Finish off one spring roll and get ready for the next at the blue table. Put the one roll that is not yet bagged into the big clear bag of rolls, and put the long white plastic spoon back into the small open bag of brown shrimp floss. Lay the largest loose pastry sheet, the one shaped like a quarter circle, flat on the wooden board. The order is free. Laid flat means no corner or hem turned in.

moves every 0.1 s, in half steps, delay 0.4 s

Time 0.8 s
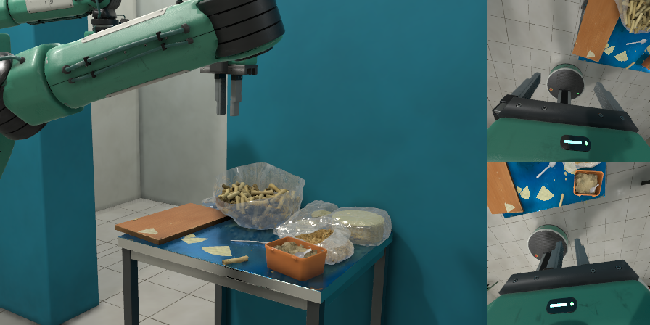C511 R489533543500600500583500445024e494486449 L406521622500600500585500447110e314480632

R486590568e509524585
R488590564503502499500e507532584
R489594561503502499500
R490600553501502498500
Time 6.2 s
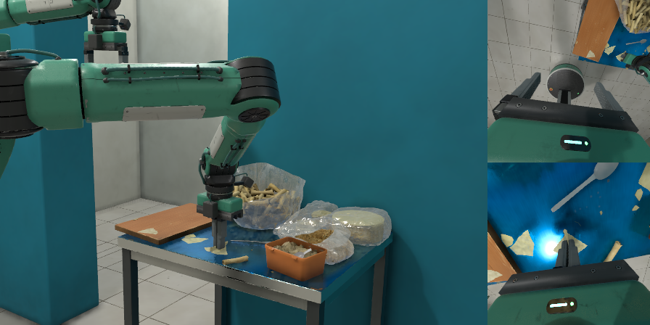C511 R483617582500600500579500439002e498514503 L406521622500600500585500447110e314480632

R422484586500512500500 L497500501
R420494590500512500500
R420502585500512500500
R423508582500510500500
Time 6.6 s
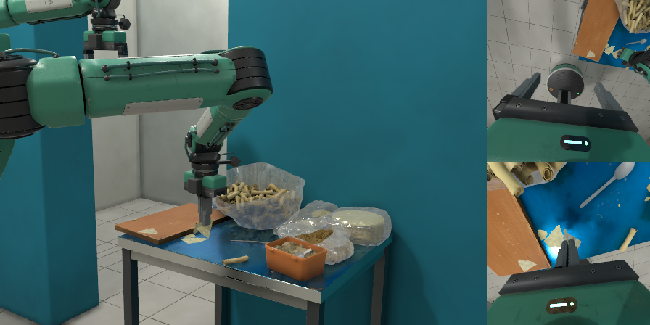C511 R472606595500600500573500432002e495510512 L406521622500600500585500447110e314480632

R437522566502508501500
R453534547503506499500 L499498497
R476534526503504499500
R489526510e481518520
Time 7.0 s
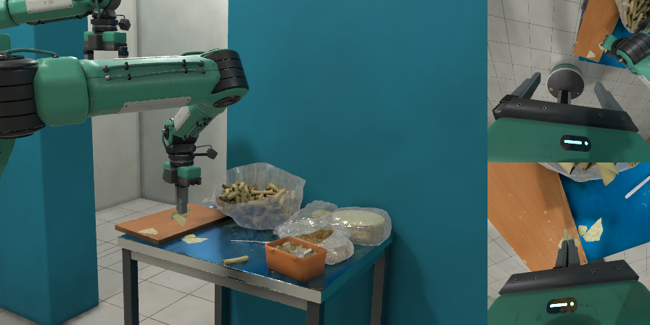C511 R455606615500600499567499426002e483511533 L406521622500600500585500447110e314480632

R497518503
R498514499
R498514499
R498512499
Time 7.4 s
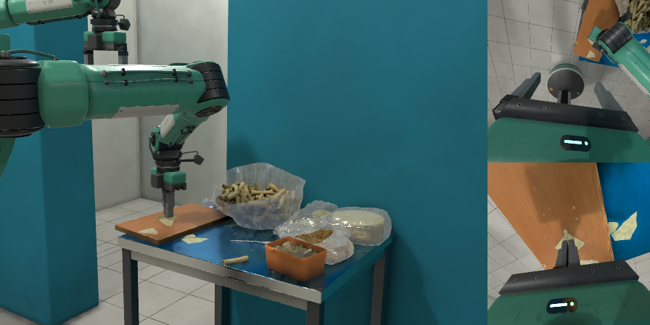C511 R446613624500600499564500423002e474518544 L406521622500600500585500447110e314480632

R499508497
hold
hold
R500500500
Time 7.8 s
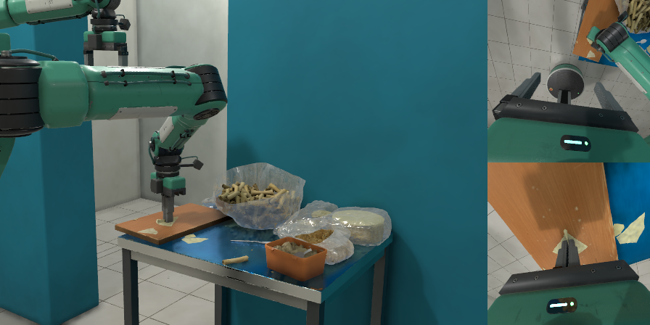C511 R446616625500600500564500423002e472519546 L406521622500600500585500447110e314480632

hold
hold
hold
R499498497
hold
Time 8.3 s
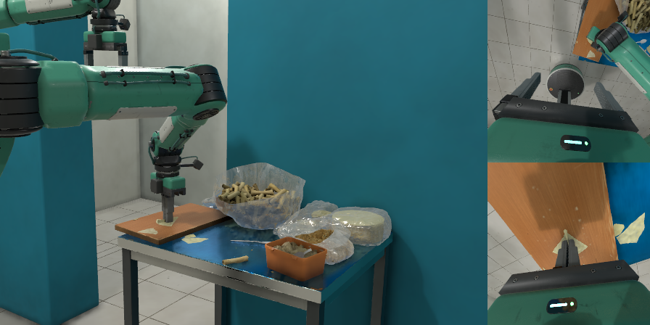C511 R446616625500600500564500423002e472519546 L406521622500600500585500447110e314480632

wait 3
R499500497500500500524
R499506497
R500508496
hold
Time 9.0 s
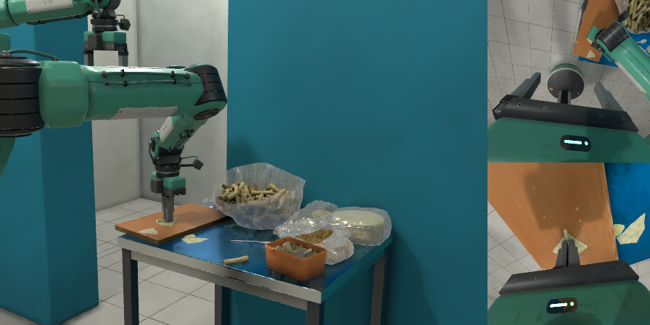C511 R446616625500600500564500423002e472519546 L406521622500600500585500447110e314480632

hold
hold
hold
R501490492
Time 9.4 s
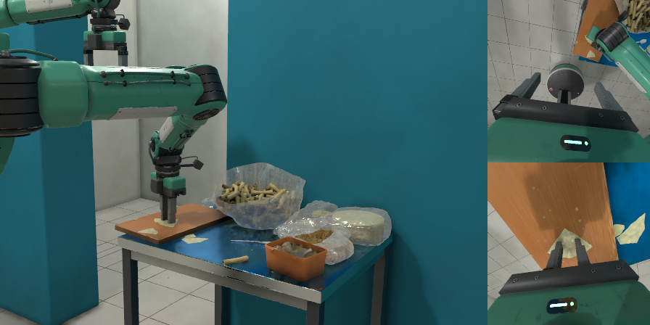C511 R446616625500600500564500423026e472519546 L406521622500600500585500447110e314480632

R507470483498502499500
R523454466500506500500
R542452444500510500500
R556466426500510500500
R565482415499508502500
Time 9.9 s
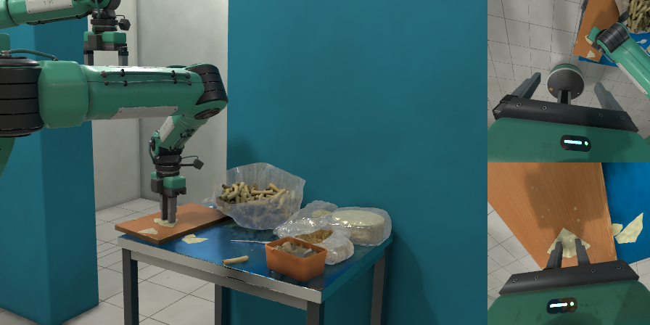C511 R446615624500600500564500423026e473519545 L406522623500600500585500447110e314480632

R567492409499508502500e551480422
R567496409498508499500e546482419
R567496409498508499500e544490414
R566498408500508500500
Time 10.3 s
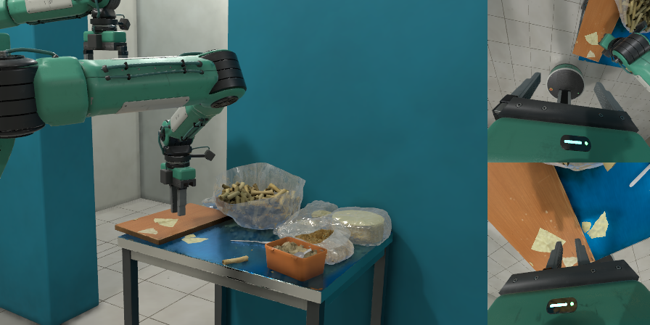C511 R456606611500600500558500419026e482512534 L406521622500600500585500447110e314480632

R567498409500510500500
R567500411498510499500
R565504415498508499500
R560510417500506500500e520522408
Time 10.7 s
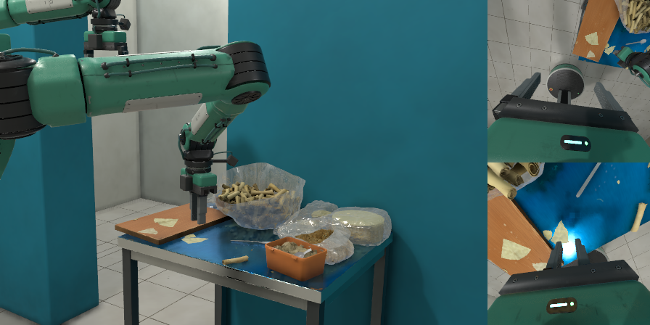C511 R471606591500600500553500415026e493508515 L406521622500600500585500447110e314480632

R552518429500506500500e514528423
R542526444498506499500
R526524465
R512518481
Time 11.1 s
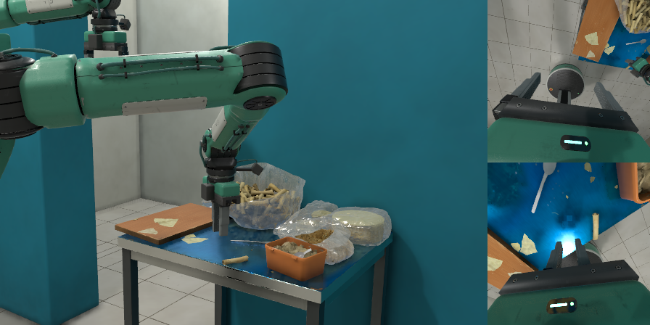C511 R486607572500600500548500412026e500508493 L406521622500600500585500447110e314480632

R503508493500500500500
R499502497
hold
hold
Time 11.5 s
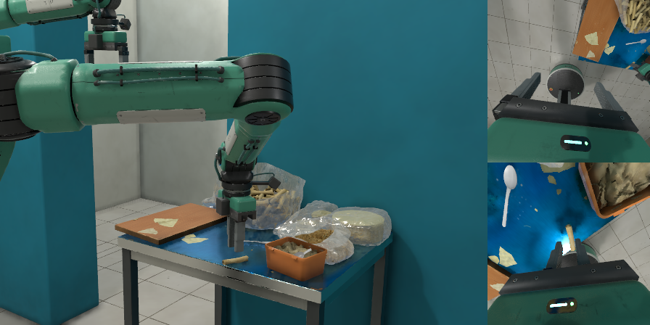C511 R494612561500600499545500411026e502512480 L406521622500600500585500447110e314480632

R496510498
R497522497
R497522497
R497514497
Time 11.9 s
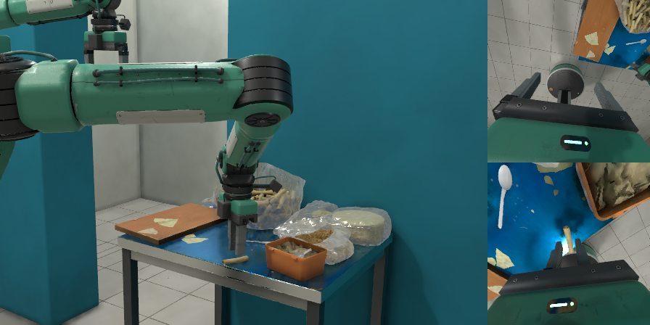C511 R495613560500600499545500411026e502513479 L406521622500600500585500447110e314480632

R496512498
R496510498
hold
hold
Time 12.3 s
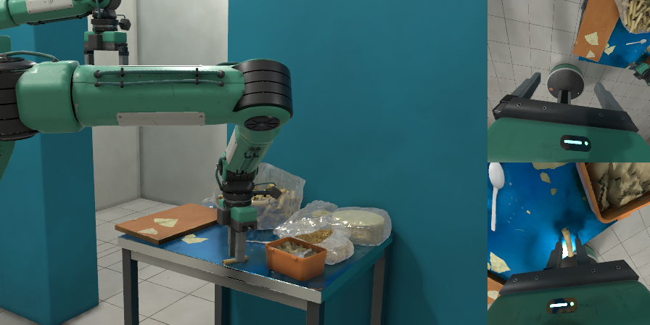C511 R495617560500600499545499411026e502515480 L406521622500600500585500447110e314480632

hold
R497498501501500498485
hold
hold
hold
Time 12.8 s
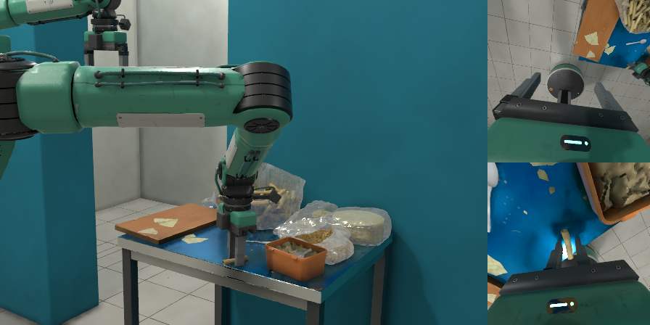C511 R495619560500600499545500411026e502516481 L406521622500600500585500447110e314480632

hold
hold
hold
hold
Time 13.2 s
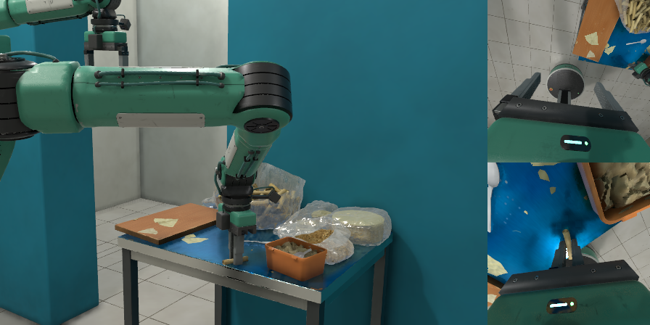C511 R495620560500600500545500411011e502516481 L406521622500600500585500447110e314480632

R499478502502502501500
R499454506503502499500
R500430511503504497500
R501414513503506497500e499464493
R502398520503508497500
R503394529503508497500
R506402546503510497500
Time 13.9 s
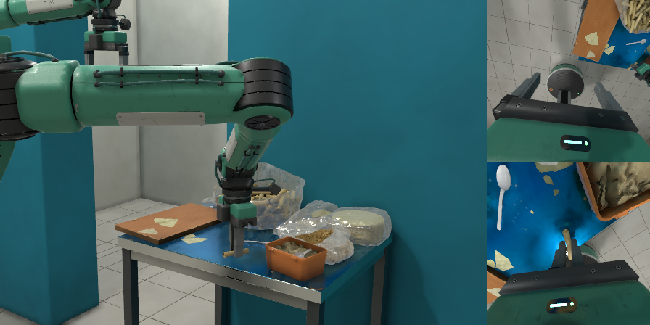C511 R495615561501600501544500410011e502514479 L406521622500600500585500447110e314480632

R508414567504510495500
R510438589504510495500e489472576
R512462603504510495500e484482598
R513480612504508495500e479494604
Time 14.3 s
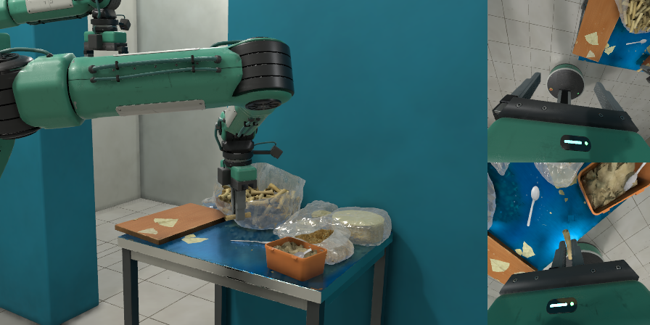C511 R496591567503600504538503408011e502506477 L406521622500600500585500447110e314480633

R511494611504508495500e475506604
R513498612506508496500e469512608
R513500612506508496500
R513502612505506493500
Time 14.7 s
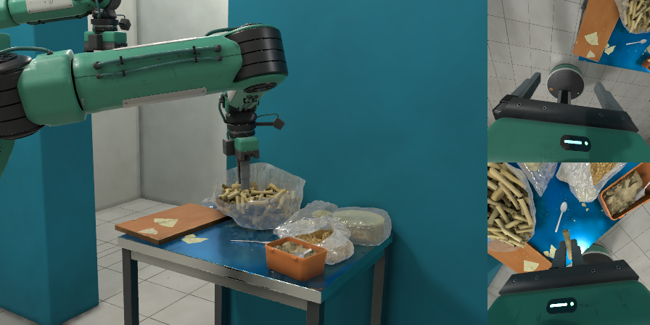C511 R498580584506600506532504405011e500500491 L406521622500600500585500447110e314480632

R513506612505506493500
R512522608506508496500
R511540596506508496500
R509552571
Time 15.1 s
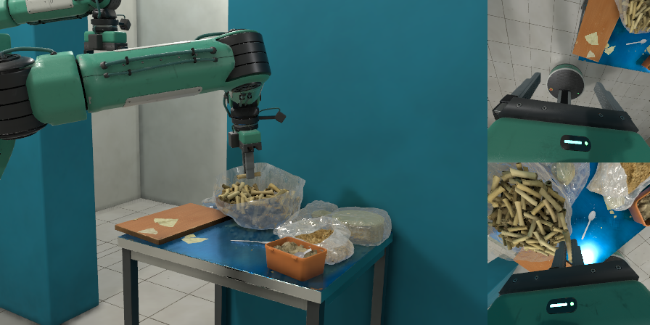C511 R502580609508599509526506404011e493502513 L406521622500600500585500447110e314480632

R506554546
R503544523
R501530509
R499514502
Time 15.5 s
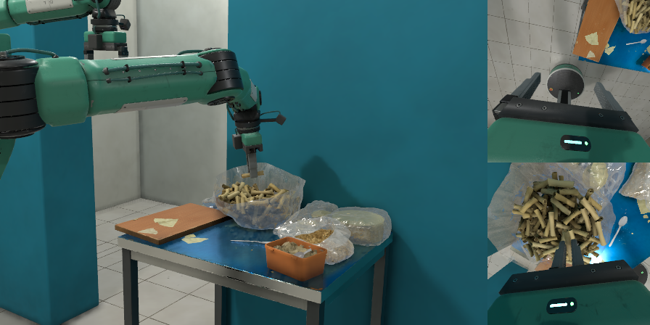C511 R505584632511599511521508403011e481511536 L406521622500600500585500447110e314480632

hold
R499498497
hold
hold
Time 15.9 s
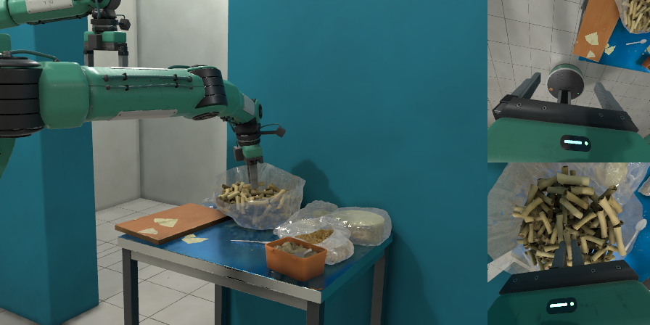C511 R506594639512599511521509403011e473519545 L406521622500600500585500447110e314480632

R497502497
R497506497
R499508497
R499508497
R497508497
R497508497
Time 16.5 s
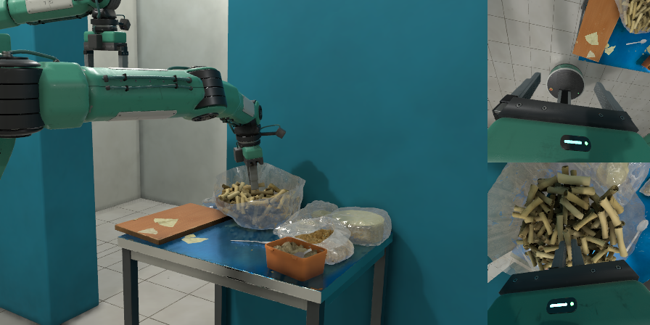C511 R506595639512599512521509403011e473520545 L406521622500600500585500447110e314480632

R497508497
R497508497
R499508497
R499508497
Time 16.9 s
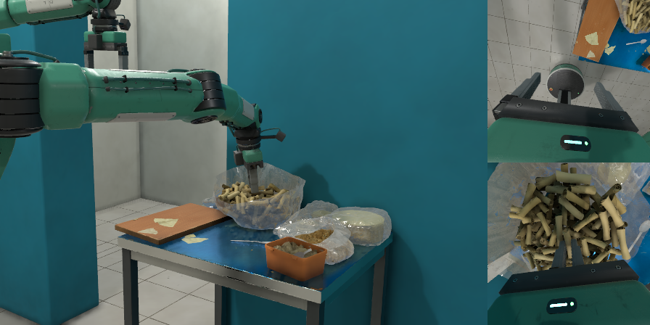C511 R506598639512599512521509403011e472522546 L406521622500600500585500447110e314480632

R496506498
R497506497
R497508497
R499508497
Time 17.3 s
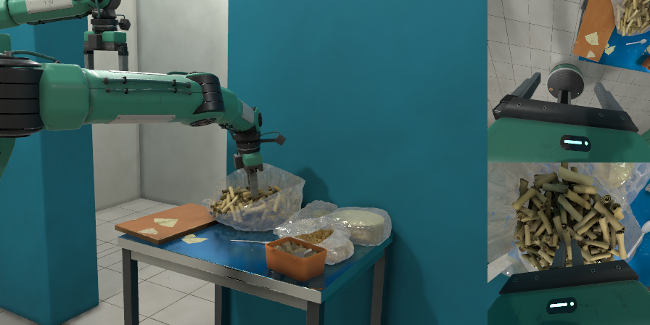C511 R506600639512599511521509403011e471523546 L406521622500600500585500447110e314480632

R499508497
R497508497
hold
hold
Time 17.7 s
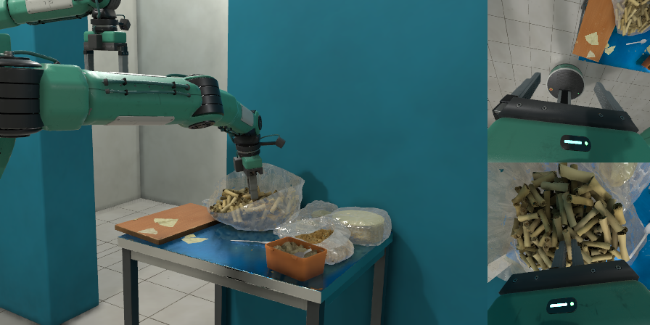C511 R506602639512599512521509403011e471525546 L406521622500600500585500447110e314480632

hold
hold
hold
R498498495
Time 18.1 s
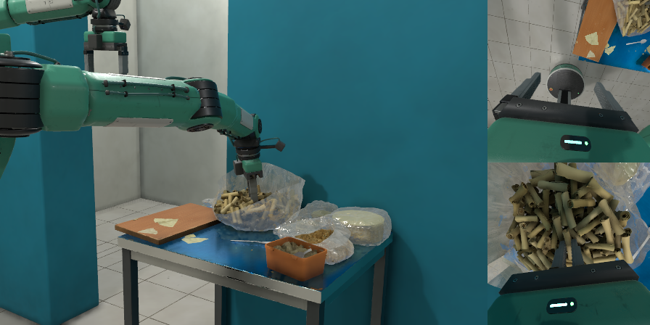C511 R506604640513599512521509403011e470526547 L406521622500600500585500447110e314480632

hold
R498496495
hold
hold
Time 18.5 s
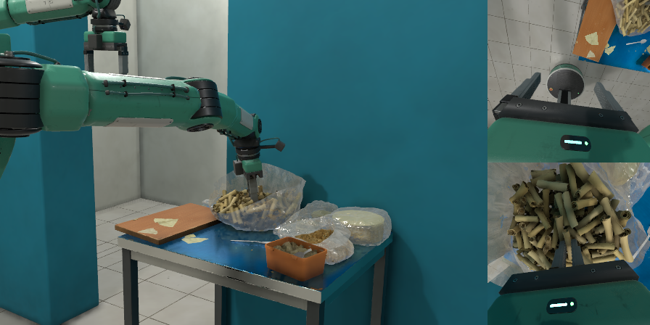C511 R506604640513599512521509403011e470526547 L406521622500600500585500447110e314480632

hold
hold
hold
hold
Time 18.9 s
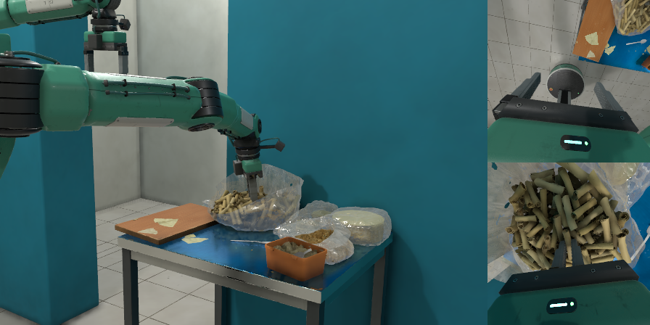C511 R506604639513599512521509403011e471526546 L406521622500600500585500447110e314480632

hold
hold
hold
hold
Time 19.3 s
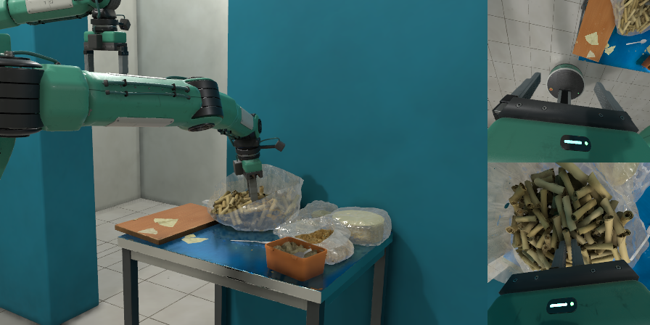C511 R506604639513599512521509403011e471526546 L406521622500600500585500447110e314480632

hold
hold
hold
hold
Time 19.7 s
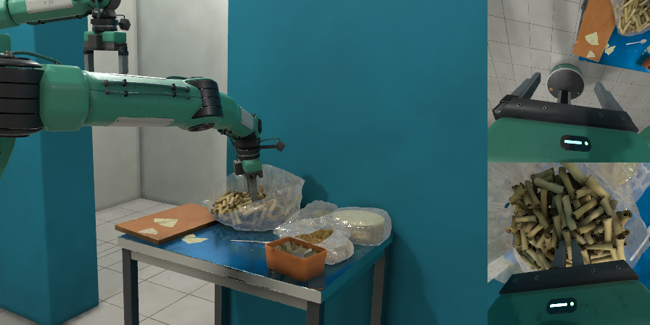C511 R506604639513599512521509403011e471526546 L406521622500600500585500447110e314480632

hold
hold
hold
hold
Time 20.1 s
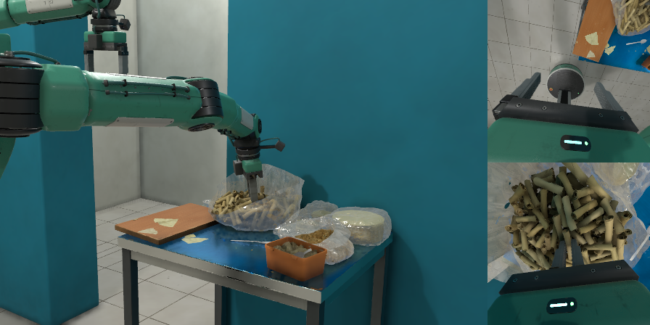C511 R506604639513599512521509403011e471526546 L406521622500600500585500447110e314480632

hold
hold
hold
hold
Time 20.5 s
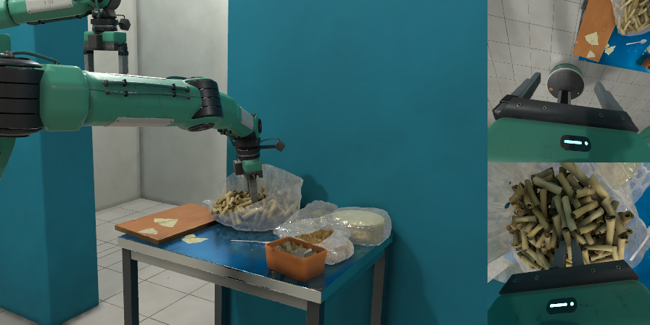C511 R506604639513599512521509403011e471526546 L406521622500600500585500447110e314480632

hold
hold
hold
hold
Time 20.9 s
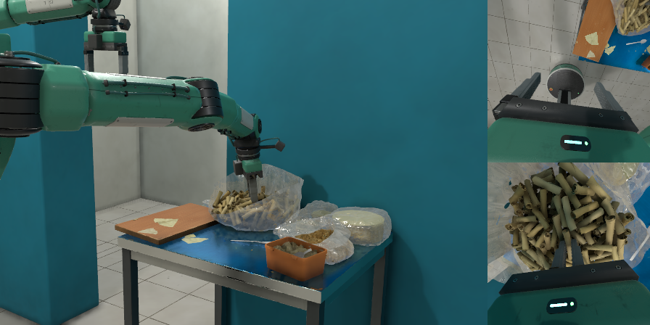C511 R506604639513599512521509403011e471526546 L406521622500600500585500447110e314480632

hold
hold
hold
hold
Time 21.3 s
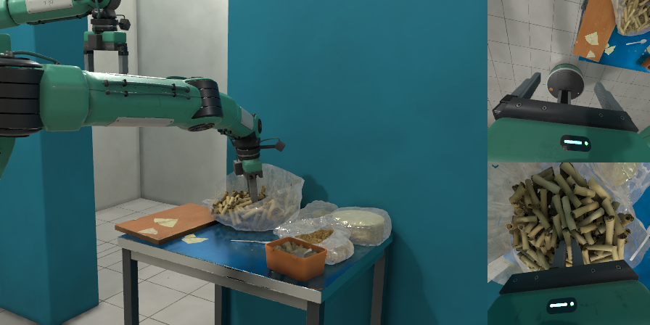C511 R506604639513599512521509403011e471526546 L406521622500600500585500447110e314480632

hold
hold
hold
hold
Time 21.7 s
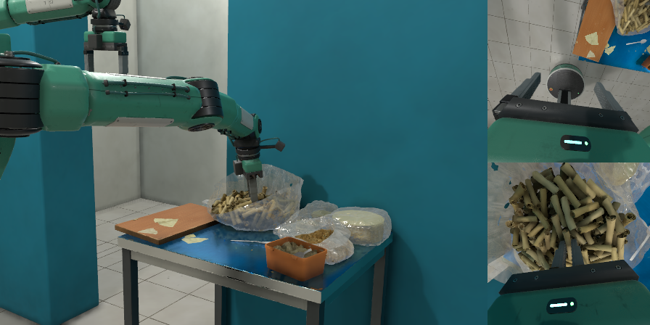C511 R506604639513599512521509403011e471526546 L406521622500600500585500447110e314480632

hold
hold
hold
hold
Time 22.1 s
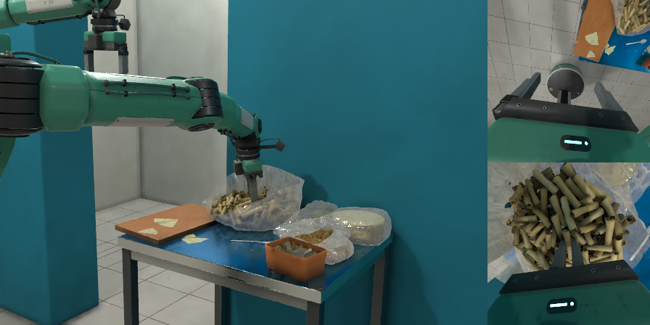C511 R506604639513599512521509403011e471526546 L406521622500600500585500447110e314480632

hold
hold
hold
hold
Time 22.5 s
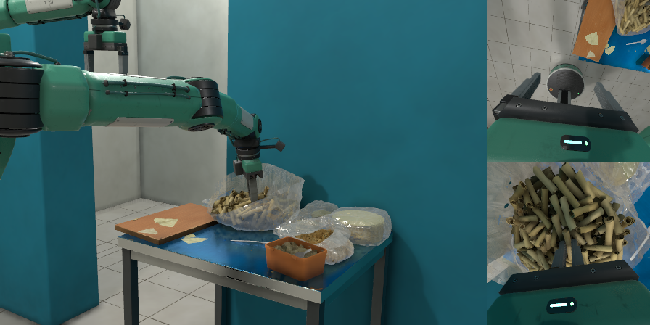C511 R506604639513599512521509403011e471526546 L406521622500600500585500447110e314480632

hold
hold
hold
hold
